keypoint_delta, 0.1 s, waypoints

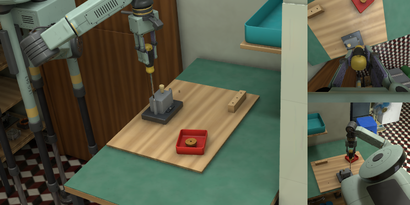R -103 742 1514, 0 100 0, -78 0 -63, 31. Base. Camera 1008, -6 52 85, 99 11 0

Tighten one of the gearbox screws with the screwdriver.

R501500500462499489536499513 B500500500
